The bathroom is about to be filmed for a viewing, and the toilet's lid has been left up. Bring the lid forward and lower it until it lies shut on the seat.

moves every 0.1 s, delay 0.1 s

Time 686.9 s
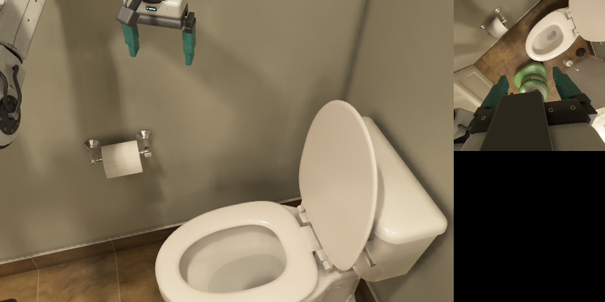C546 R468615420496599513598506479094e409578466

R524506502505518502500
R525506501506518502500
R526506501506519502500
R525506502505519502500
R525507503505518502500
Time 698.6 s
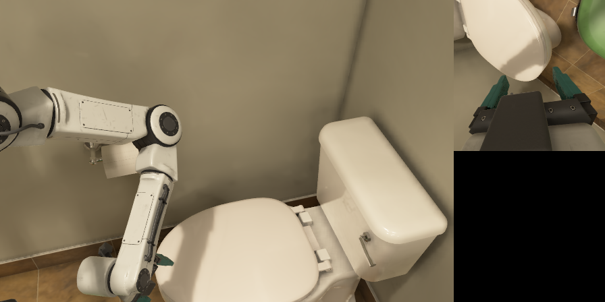C546 R453751380534584542447554435094e455669429

hold
hold
hold
hold
hold
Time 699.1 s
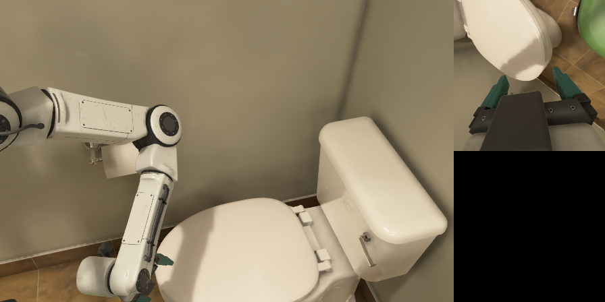C546 R453751380534584542447554435094e455669429

hold
hold
hold
hold
hold
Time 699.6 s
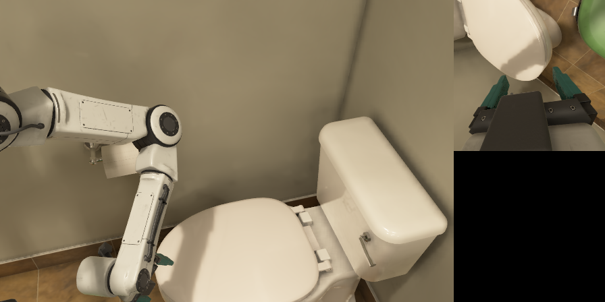C546 R453751380534584542447554435094e455669429

done
